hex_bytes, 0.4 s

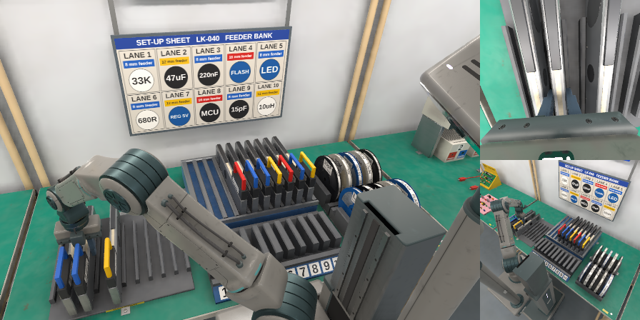R -426 789 627, 0 100 1, 96 0 29, 22. Base. Camera 827, 2 58 81, 100 -3 0

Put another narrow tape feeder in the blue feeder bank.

8148003BB800800800FFF800800800
